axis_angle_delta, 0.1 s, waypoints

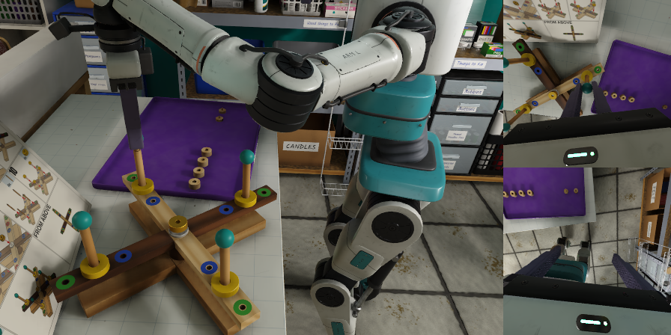R 277 -128 347, 0 0 -100, 0 -100 0, 128. L 476 451 191, 0 0 -100, 56 -83 0, 25. Base. Camera 102 991 568, 22 -79 -57, -96 -29 3

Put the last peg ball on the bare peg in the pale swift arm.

right position: 0.0 0.0 0.0
left position: 0.0 0.0 -0.8; rotation: 0.01 0.23 0.97 0.8; gripper: 0.0
base: 0.0 0.0 0.0
